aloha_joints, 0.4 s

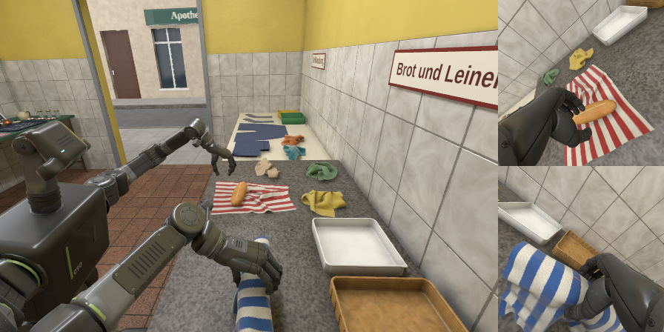R joints 125 40 -99 107 -121 77 -103, 600 -150 141, 26 -3 -96, 96 -10 27, 60, tips 16 -4 124, 21 72 126, 4 72 125, -13 70 122, -28 68 109. L joints 95 79 -54 107 81 -87 25, 481 419 143, 0 0 -100, -100 -1 0, 35, tips 15 -22 124, 21 -72 125, 4 -72 125, -12 -72 122, -27 -75 109. Torso joints 170. Base. Camera 574 -550 604, 2 91 -41, 100 -3 -3
[1.665, 1.385, -0.937, 1.863, 1.419, -1.524, 0.442, 0.37, 0.015, -0.022, 0.124, 0.021, -0.072, 0.125, 0.004, -0.072, 0.125, -0.012, -0.072, 0.122, -0.027, -0.075, 0.109, 2.182, 0.696, -1.721, 1.862, -2.107, 1.336, -1.795, 0.63, 0.016, -0.004, 0.124, 0.021, 0.072, 0.126, 0.004, 0.072, 0.125, -0.013, 0.070, 0.122, -0.028, 0.068, 0.109, 0.170, 0.000, 0.000, 0.000]

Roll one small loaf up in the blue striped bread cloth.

[1.665, 1.386, -0.936, 1.864, 1.419, -1.524, 0.442, 0.37, 0.015, -0.021, 0.124, 0.021, -0.072, 0.125, 0.004, -0.072, 0.125, -0.012, -0.072, 0.122, -0.027, -0.075, 0.109, 2.183, 0.696, -1.720, 1.862, -2.105, 1.338, -1.795, 0.47, 0.016, 0.008, 0.126, 0.021, 0.064, 0.125, 0.004, 0.071, 0.125, -0.013, 0.068, 0.121, -0.028, 0.068, 0.109, 0.170, 0.016, 0.000, 0.000]
